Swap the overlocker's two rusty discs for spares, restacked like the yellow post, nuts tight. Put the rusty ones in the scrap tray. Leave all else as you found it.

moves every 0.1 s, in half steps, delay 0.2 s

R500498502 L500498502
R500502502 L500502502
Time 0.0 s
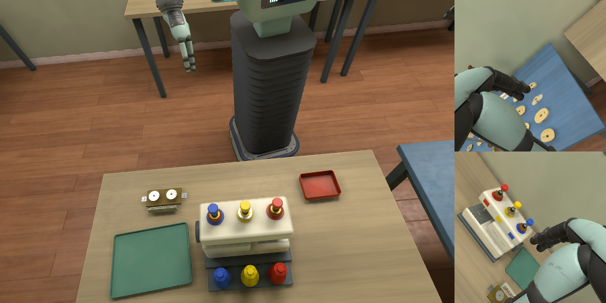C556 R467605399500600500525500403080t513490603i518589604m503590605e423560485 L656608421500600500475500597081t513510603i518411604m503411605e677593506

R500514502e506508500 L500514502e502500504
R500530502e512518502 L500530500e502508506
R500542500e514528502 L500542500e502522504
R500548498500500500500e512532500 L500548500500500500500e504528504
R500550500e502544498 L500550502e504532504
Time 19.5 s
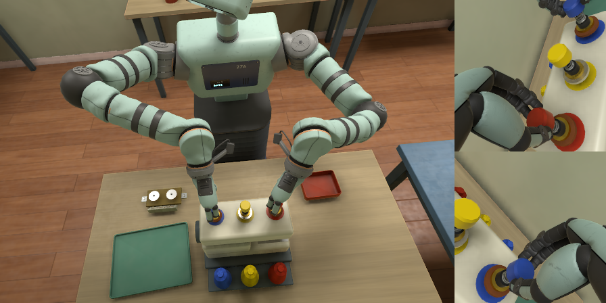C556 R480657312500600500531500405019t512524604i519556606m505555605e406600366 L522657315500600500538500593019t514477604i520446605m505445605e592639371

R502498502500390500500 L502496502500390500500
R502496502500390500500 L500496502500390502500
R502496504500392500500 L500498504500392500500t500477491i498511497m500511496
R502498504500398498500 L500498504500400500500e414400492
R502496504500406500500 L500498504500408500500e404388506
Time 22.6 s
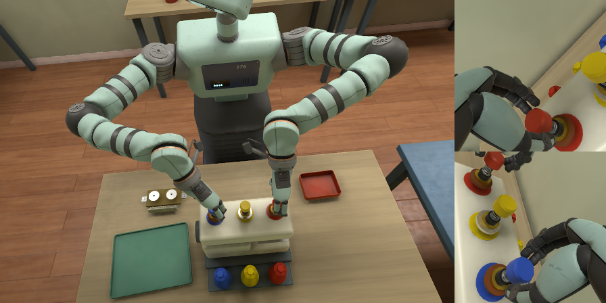C556 R480657312499600501563501422033t512516604i520562605m506562605e399622363 L522657315501600501502499600034t513484604i520437606m505438605e583595375

R502496502500610500500 L504498500500610502500
R500496502498610500500 L502498498500608502500
R500496502500610502500 L500500500502608502500
R500496502500610502500e618434500 L500500502502610502500
R500496504500610502500 L500498502502610502500
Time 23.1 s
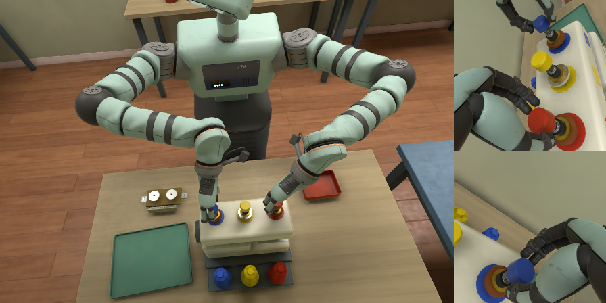C556 R480657312501600500464500407033t512516604i520562605m506562605e415606360 L523656315501600500587499549034t513484604i520437606m505438605e596612376

R500494504500604502500e624454518 L498496502500604500500e416542452
R500496506502592502500e628456530 L496496502498592500500e406542456
R500494504500568500500e608468532 L498498504500568500500e420532468
R502490502498532500500 L498500504500532498500
hold
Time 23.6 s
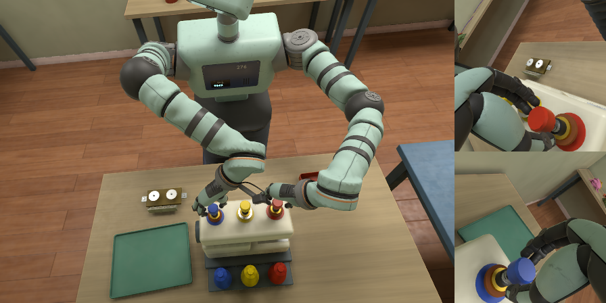C556 R481657312500600500402500479033t512516604i520562605m506562605e452588366 L523656314498600500588502453034t513484604i520437606m505438605e576627364

hold
hold
Rt500505500i500495500m500495500 Lt500496500i500505500m500505500
Le492508498
R498498504500498500500t500505500i500495500m500495500 Lt500496500i500506500m500505500
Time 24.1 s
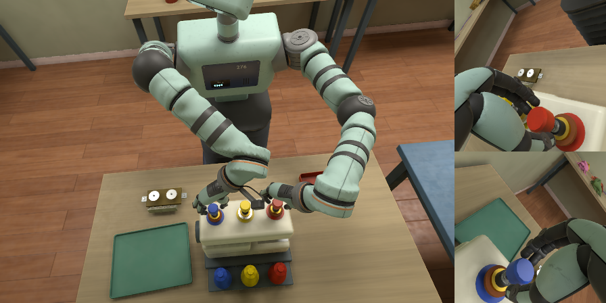C556 R481657312500600500402500482033t512516604i520562605m506562605e454588366 L523657314500600500587500451033t513484604i520437606m505438605e575627363

Rt500504500i501500500m500495500 L500496504500498500500t499496500i500506500m500505500e492512498
Rt500504500m499500500 Li500501500m500505500
Rt500501500i500499500m500499500 Lt500497500m500500499
R500498502500498500500t500506498i499495499m500497498 L500498504500498500500i500504499m500502499
R500496502500492500500t501511497i499493499m500493498 L500498502500492500500t501493498i500507498m500504498
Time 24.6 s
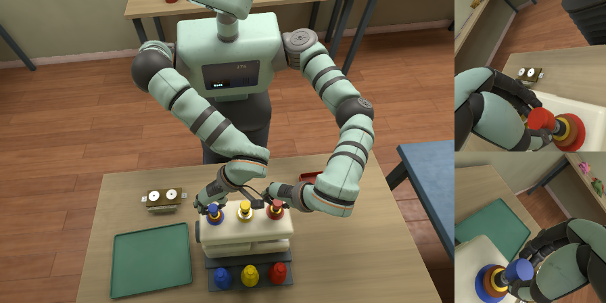C556 R481657312500600500402500481024t513522605i520559605m505558606e453588366 L523656315500600500587500451023t513479604i520443606m505444606e575629363

R498496502500464498500t501514496i499492498m499492497 L500498502500464500500t501491498i499508498m500506498
R498496502500430498500t501508498i499495499m499495498 L500498504500430498500t501491497i499508498m500506498
R498496502500408500500t501509498 L500496504500408498500t501490497i499508498m500506498
R498496502500398500500t501511497i499495499m500495498 L500496502498396500500t502488497i499508498m500506498
R498496502500392498500t500513496m500494498 L500496502498390500500t502487497m500507498
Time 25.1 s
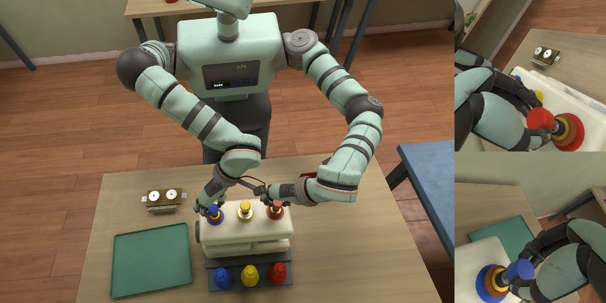C556 R481657312500600500416500446021t513523604i520556605m505556605e446586366 L523657315501600501599499487021t512478604i520444605m505444605e582631366

R498496502500390498500i500494498 L498496504498390502500i499508498
R498496502500392498500t500514496i500492498m500493498 L498496504498392502500
R498496502500392500500 L498496504500390502500
R498496502500392500500 L498496504500390500500
R498496500500390498500 L498496504500390500500
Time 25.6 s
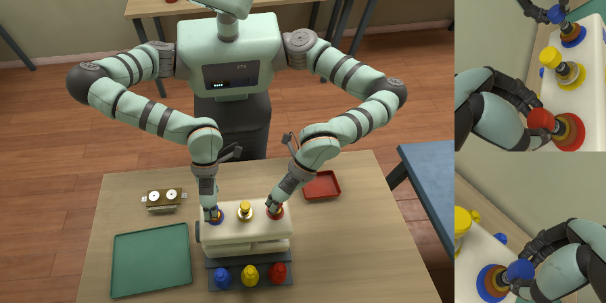C556 R480657312499600501514501401020t512523604i520556605m505557605e410596365 L523657315500600501553499585020t512478604i521445605m505445605e597621374

R498496500502390498500 L496496504498390500500t504487496
R498496502500392500500 L496496504498390498500
R498496500500392498500 L496496504500390498500e398428476
R498496500502390498500 L496496502500390498500
R498498502502390500500 L496496502500390498500
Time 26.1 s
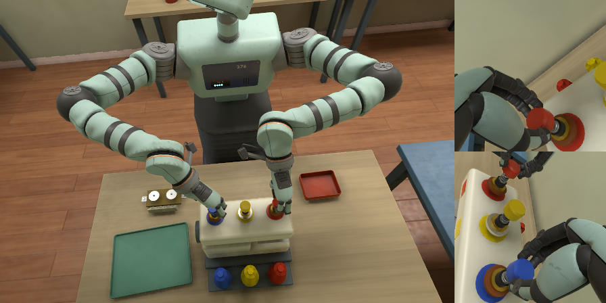C556 R480657312499600499588501452020t513523604i521555605m505556605e400610365 L523657315499600501463499593020t512477604i521445605m505445605e584608370

R500496502502392500500 L496496504500392498500e374452498
R500496502502400500500e596542460 L496498504500400498500e370454510
R500496504502414500500e598542468 L496496504500414498500e372462522
R500498504500450500500 L496494502498450498500e412482516
R500498504500484502500 L496494502496484500500t503488497i498509498
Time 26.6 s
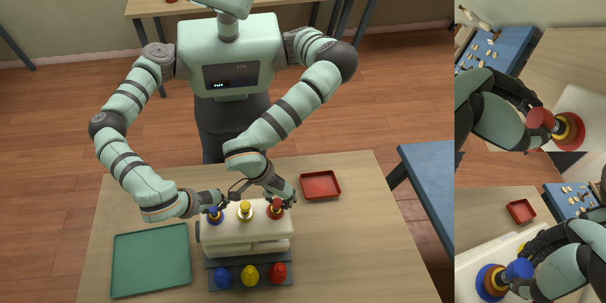C556 R480657312501600500588500547020t513524604i521556605m505557605e414624356 L522657315500600501402500521020t513477604i521444605m505445605e553591369

Rt499510497i498494498
Rt500509498m500493498 L498496502500500500500
Rt500508498i499495499m500494498
Rt500507498i500496499m500496498 Lt502491498i499507498m500505498
Rt500503500i500499500m500499500e510510498 Lt501497499i500502499m500502499
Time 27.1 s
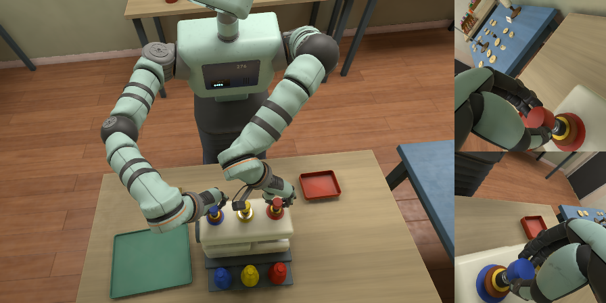C556 R480657312500600500581500559020t512523604i520556605m505557605e422626354 L522657315500600500400500507020t513477604i520444606m505445605e543588372

Rt500499500i500501500m500501500 Lt500501500i500499500m500499500
Ri500501500m500501500 L496496502500502500500t500501500i500499500m500499500
R498498502500502500500t500498500i500502500m500502500e506512498 Lt500502500i500498500m500498500
R500498502500508500500t500498500i500502500m500502500 L498496502500506500500t500503500i500498500m500498500
R500496502500516500500t500496500i500504500m500504500 L500496502500516500500t500505500i500495500m500495500
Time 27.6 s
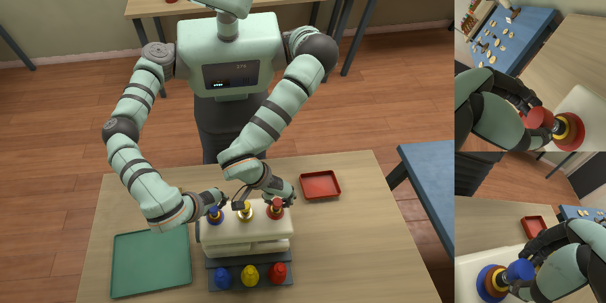C556 R480656312500600500581500559024t512522604i520558605m505559605e422627354 L522657315500600500400500507024t513478604i521442606m505442605e543588372

R500496504500540500500 L500496502500542500500i499495500
R500498506500568500500 L502496502500568502500i499497499m500496499
R500496504498590500500m500500499 L504496504500588502500i499500500m500499500
R502496504498602500500t501499500m500499500 L502496504500602500500i500501500
R504496504500608500500 L502498502500608500500
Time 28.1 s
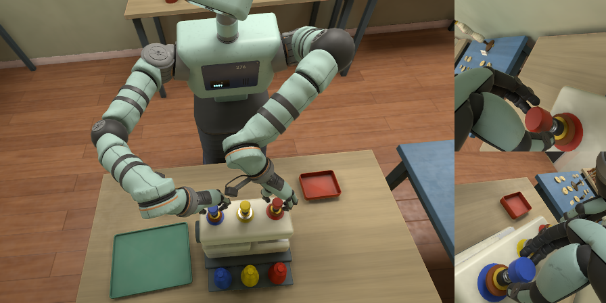C556 R480657312499600500599501512031t512518604i520562605m505562605e409630358 L522657315500600500416500554034t513483604i520437605m505437605e556585373

R504496502500610498500 L504498500500610502500m500501500
R504496502498608498500t500499500 L506498500500608502500t500500501
R502496502500608498500 L506498502500608502500
R502496502500610498500m500501500 L504498502500608502500
R502496502500610500500 L504498500500610502500
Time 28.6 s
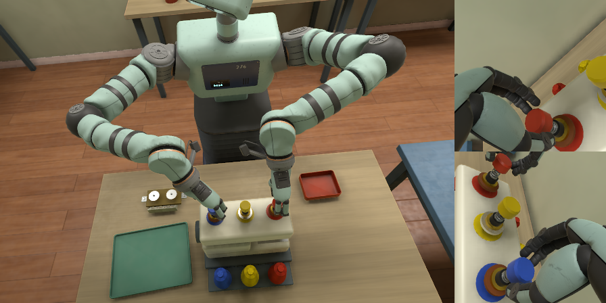C556 R480657312499600500569501428032t513517604i520562605m505562605e399622363 L522656315501600501494499600033t513483604i520437606m505438605e581593375

R502496502498610500500 L504498500502610502500
R502496500498610500500 L502498500502608502500
R500496502500610502500 L500500500500608502500
R500496502500610502500e612432498 L500500500500610502500
R500496502500610502500 L500498502502610502500
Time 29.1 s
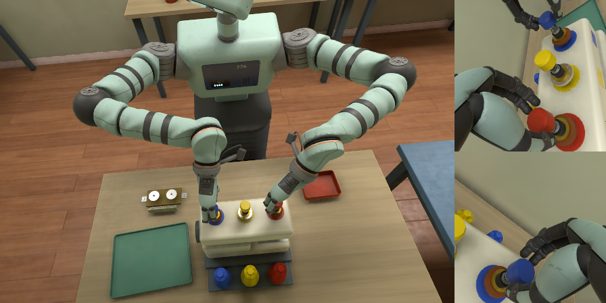C556 R480657312501600500462501407033t513517604i520562605m505563605e419603359 L523656315501600500588499547033t513483605i520437606m505438605e596614375

R500496504500608502500e620456512 L498496504500608502500
R500498506502596502500e624460524 L496498502500596500500e410542454
R500494504500580500500e620462534 L498498502500578498500e410542460
R500490502498546500500e578482524 L500500504500546498500
R500492504498514500500e528498508 L498498504498516498500
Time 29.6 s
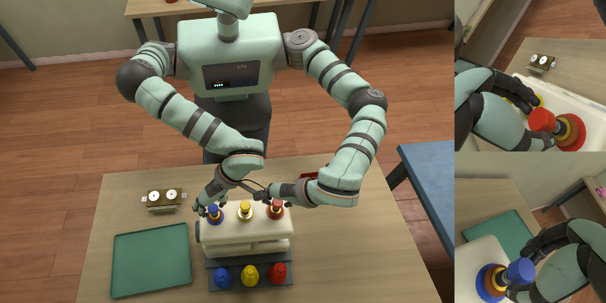C556 R481657312500600501403500476033t513517604i520562605m505563605e450589365 L523656314499600501590501457033t513483605i520437606m505438605e577626364

R498496504500502500500
hold
hold
hold
hold
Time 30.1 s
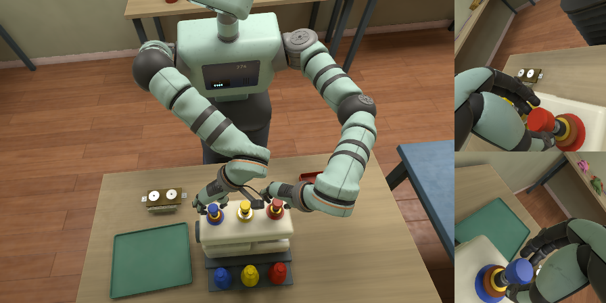C556 R481656312500600500402500482033t513517604i520562605m505563605e454588367 L523656315499600500587500450033t513483605i520437606m505438605e575626363

Rt500505500i500494500m500495500 Lt500494500i500506500m500505500
R498496504500498500500 Le490512498
Rm500495500 L498498504500498500500t500494500i500506500m500505500
Rt500504500i499494500m500495500 Lt500494500i500507500m500505500
R500498502t500499500i499499500m500495500 Lt500500499i500501500m500505500
R500498502500498500500m500495500 L500496502500498498500t500495498i500503499m500502499
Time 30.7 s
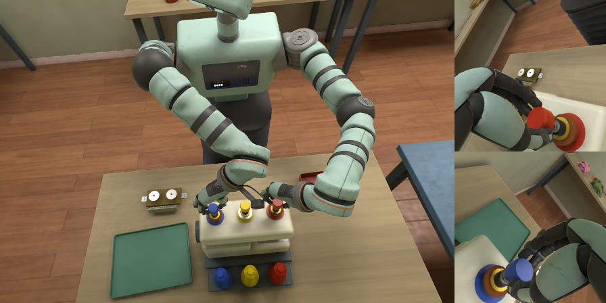C556 R481656312500600500402500481024t513521604i521557606m505558605e454588367 L523656315500600500587500451024t513479605i520442606m505442605e575628363

Rt500505499i499496499m500498499 Lt501489497i499505498m500504498
R500498502500492498500t501511497i499493498m500496497 L500498502500492500500t501483496i499508498m500506497
R500498502500464498500t501516496i499490498m500494497 L500498504500464500500t501484496
R498498502500432500500t501514496i499491497m500493497 L500496504500430500500i499508498m499507498e560522522
R498496502500408500500 L500496504500408500500
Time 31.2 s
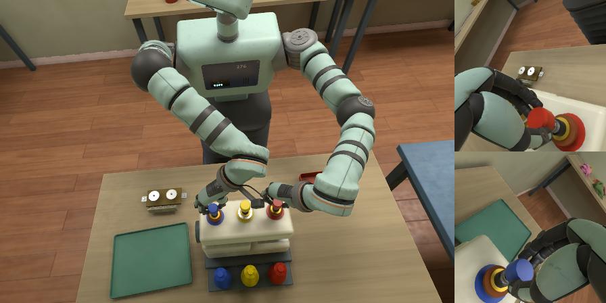C556 R481657312500600500402500478021t513522604i520556606m505556605e453587367 L523657314500600500589500454021t513477604i520444605m506444605e576628363

R500496502500396500500 L498496502498396500500
R500496502500392498500t502513497 L498496502498392500500m500508497
R498496502500392498500i499491498 L498496502500392502500
R498496502500392498500 L498498502500392502500
R498498502500390500500 L498496504500390500500
